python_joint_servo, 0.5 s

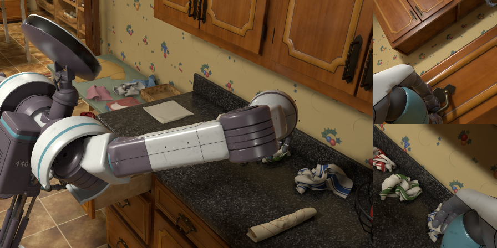R joints -21 128 38 104 92 -38 35, 773 -299 1137, 1 1 -100, 97 25 1, 59, tips 21 18 154, 30 98 154, 6 98 155. L joints 31 81 -106 119 -93 -95 143, 238 417 751, 76 -2 -65, -65 2 -76, 0, tips 23 -52 151, 31 -65 153, 6 -65 152. Torso joints 477. Base. Camera -345 -1147 1957, 56 68 -47, 79 -60 6
right.servo_j([-0.372, 2.238, 0.656, 1.821, 1.599, -0.655, 0.611])
right.gripper.move(0.059)
right.move_thumb(0.021, 0.018, 0.154)
right.move_index(0.030, 0.098, 0.154)
right.move_middle(0.006, 0.098, 0.155)
left.servo_j([0.533, 1.422, -1.859, 2.071, -1.618, -1.660, 2.489])
left.gripper.move(0.000)
left.move_thumb(0.023, -0.052, 0.151)
left.move_index(0.031, -0.065, 0.153)
left.move_middle(0.006, -0.065, 0.152)
torso.move(0.477)
base.move(0.000, 0.000, 0.000)

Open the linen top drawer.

right.servo_j([-0.371, 2.236, 0.655, 1.823, 1.598, -0.655, 0.612])
right.move_index(0.030, 0.097, 0.155)
left.servo_j([0.510, 1.425, -1.871, 2.072, -1.641, -1.690, 2.486])
left.move_thumb(0.025, -0.077, 0.140)
left.move_index(0.029, -0.049, 0.145)
left.move_middle(0.007, -0.061, 0.150)
